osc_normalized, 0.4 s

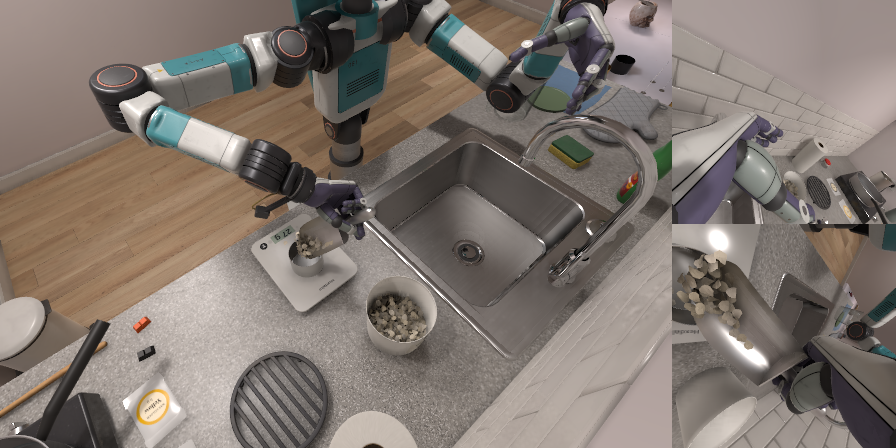R 434 -321 1072, 89 10 -45, -32 84 -44, 0, tips 16 52 116, 24 53 121, 5 40 117, -8 29 63, -17 31 56. L 522 -30 1327, -14 -93 -33, -99 11 10, 93, tips 15 10 122, 21 -103 119, 4 -105 123, -13 -106 119, -28 -102 98. Camera 715 -579 1637, -47 34 -81, 62 78 -3

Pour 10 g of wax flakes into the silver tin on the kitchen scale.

[-0.040, -0.046, 0.075, 0.165, -0.072, 0.061, 1.00, 0.000, 0.000, 0.000, 0.000, 0.000, 0.000, 0.000, 0.000, 0.000, 0.000, 0.000, 0.000, 0.000, 0.000, 0.000, 0.000, 0.000, 0.000, 0.000, 0.000, 0.000, -1.00, 0.000, 0.000, 0.000, 0.000, 0.000, 0.000, 0.000, 0.000, 0.000, 0.000, 0.000, 0.000, 0.000, 0.000, 0.000]
